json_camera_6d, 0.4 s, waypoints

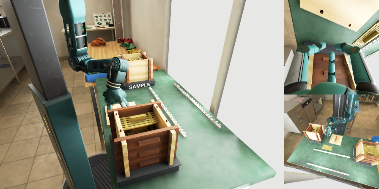R -78 109 787, 37 88 29, 92 -38 -1, 26, tips 0 -27 153, 16 9 153, -16 9 152. Base. Camera 562, -2 -86 -50
{"arm": {"position": [-0.078, 0.109, 0.787], "rotation": [-0.100, -0.274, 0.957, 0.925, -0.380, -0.013], "gripper": 0.026, "thumb": [0.000, -0.027, 0.153], "index": [0.016, 0.009, 0.153], "middle": [-0.016, 0.009, 0.152]}, "base": [0.000, 0.000, 0.000]}

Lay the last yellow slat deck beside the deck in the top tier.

{"arm": {"position": [-0.060, 0.126, 0.807], "rotation": [0.588, -0.400, 0.703, 0.706, -0.171, -0.687], "gripper": 0.026, "thumb": [0.000, -0.027, 0.153], "index": [0.015, 0.009, 0.153], "middle": [-0.016, 0.009, 0.152]}, "base": [0.000, 0.000, 0.000]}
